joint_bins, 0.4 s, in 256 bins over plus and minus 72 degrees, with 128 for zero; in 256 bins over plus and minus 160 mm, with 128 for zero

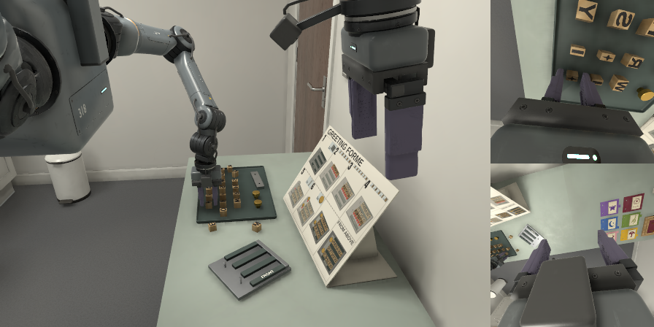R joints -26 141 33 97 -70 37 135, 512 -358 532, 15 -1 -99, -1 -100 1, 94. L joints 69 65 -123 115 -43 -28 42, 271 334 33, 0 0 -100, 100 2 0, 34. Torso joints 700. Base. Camera 348 -714 697, 4 89 -45, 100 -6 -2

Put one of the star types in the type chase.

128 128 128 128 128 128 128 255 127 127 128 127 129 128 127 43 128 128 128 128
